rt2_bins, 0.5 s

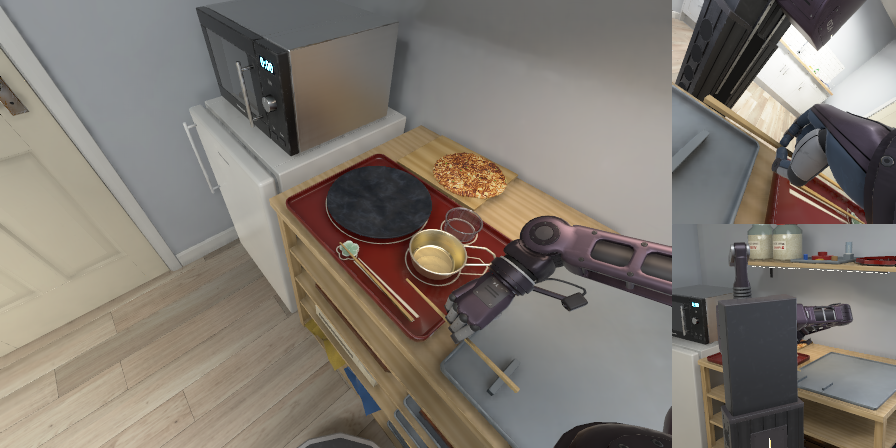R 277 -249 888, -10 24 -97, -37 89 26, 0, tips 14 30 90, 16 45 91, 5 37 53, -9 36 47, -18 35 43. Base. Head -10 48. Camera 127 -17 1383, 65 -11 -75, -17 -98 0

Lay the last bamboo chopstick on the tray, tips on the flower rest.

0 129 128 128 128 128 128 253 128 128 128 128 128 128 128 128 128 128 128 128 128 128 128 221 177 128 128 128
